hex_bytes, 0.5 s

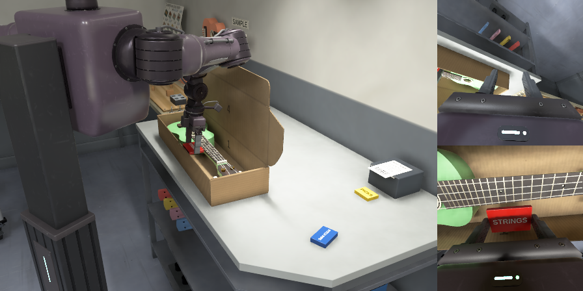R -108 603 1332, -10 99 -4, 38 0 -92, 84. L -419 509 1427, 29 88 37, -79 0 61, 50. Base. Camera 683, -1 41 91, 100 2 0

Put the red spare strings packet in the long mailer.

841808AC58098037FE2198008008008008008008BC800800800
